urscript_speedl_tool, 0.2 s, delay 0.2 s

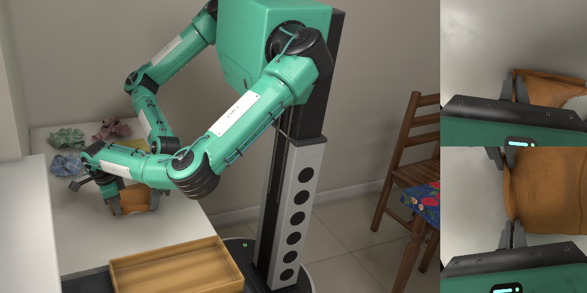R -159 833 1087, -20 98 -7, -34 0 94, 5. L -264 834 1055, 21 97 8, -34 0 94, 6. Base. Camera 1633, 3 49 87, 100 -7 0

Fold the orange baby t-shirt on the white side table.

speedl(in_tool([0.007, 0.010, -0.039, 0.00, 0.00, 0.00]), a=5) # right
rq_move(255) # right
speedl(in_tool([-0.011, 0.014, -0.037, 0.03, 0.02, 0.04]), a=5) # left
rq_move(245) # left
set_base([0.000, 0.000, 0.00])
